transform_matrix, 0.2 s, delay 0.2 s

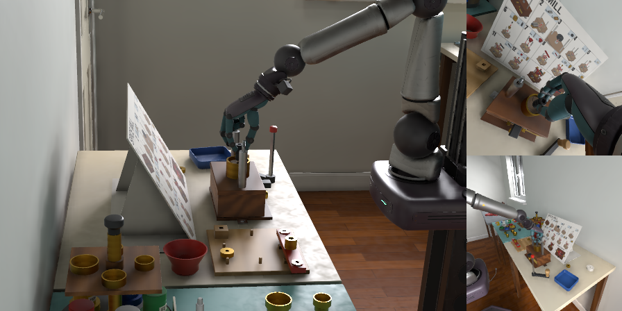R 514 22 157, 0 0 -100, 100 0 0, 12, tips 15 32 124, 24 59 126, 6 59 125, -9 41 57, -21 41 52. Base. Camera 776 1777 801, -13 -93 -35, -99 12 4
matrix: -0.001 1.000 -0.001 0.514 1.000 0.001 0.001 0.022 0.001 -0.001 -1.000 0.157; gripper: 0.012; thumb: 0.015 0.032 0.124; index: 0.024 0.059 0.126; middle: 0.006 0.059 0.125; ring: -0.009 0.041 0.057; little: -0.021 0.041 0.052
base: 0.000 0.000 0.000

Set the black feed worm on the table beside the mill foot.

matrix: -0.001 1.000 0.000 0.519 1.000 0.001 0.001 0.004 0.001 0.000 -1.000 0.242; gripper: 0.000; thumb: 0.015 0.041 0.122; index: 0.023 0.055 0.124; middle: 0.006 0.054 0.123; ring: -0.010 0.043 0.056
